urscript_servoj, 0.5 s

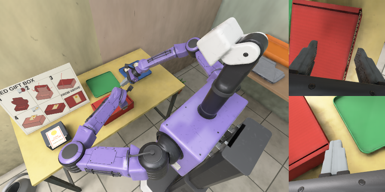R joints 99 28 51 81 -18 -19 122, 622 -37 95, 33 67 -67, 90 -44 0, 0. L joints 76 46 91 116 42 77 -44, 489 76 114, 31 -26 -91, -94 6 -34, 69. Torso joints 753. Base. Camera 8 381 940, 41 -44 -80, -69 -72 4
servoj([1.7254, 0.4834, 0.8822, 1.4206, -0.3169, -0.3289, 2.1306]) # right
rq_move(255) # right
servoj([1.3264, 0.8111, 1.5822, 2.0293, 0.7399, 1.3449, -0.7729]) # left
rq_move(67) # left
set_torso([0.753])
set_base([0.000, 0.000, 0.0000])

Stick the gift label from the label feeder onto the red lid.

servoj([2.1180, 0.2597, 0.5903, 1.7390, -0.2264, 0.0143, 2.3906]) # right
servoj([1.2353, 1.2196, 1.5939, 2.1486, 0.4732, 1.0056, -0.7275]) # left
rq_move(128) # left
set_torso([0.754])
set_base([0.000, 0.000, 0.0003])
